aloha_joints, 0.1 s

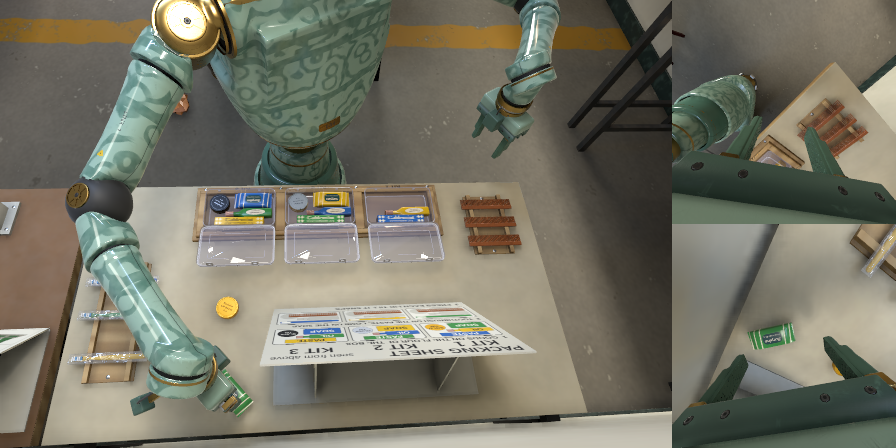R joints 60 56 -50 69 105 -110 -61, 515 -480 85, -1 1 -100, -97 -23 0, 105. L joints 60 63 -60 123 115 -117 4, 390 288 133, 0 -1 -100, 100 0 0, 60. Torso joints 354. Base. Camera 675 -378 883, -35 29 -89, 54 84 6
[1.048, 1.100, -1.048, 2.144, 2.000, -2.046, 0.070, 0.54, 1.040, 0.973, -0.881, 1.206, 1.835, -1.921, -1.073, 0.96, 0.354, 0.000, 0.000, 0.000]

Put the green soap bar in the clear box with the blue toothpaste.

[1.048, 1.099, -1.048, 2.143, 2.000, -2.045, 0.069, 0.54, 1.046, 0.921, -0.884, 1.147, 1.779, -1.887, -1.101, 0.96, 0.354, 0.000, 0.000, 0.000]
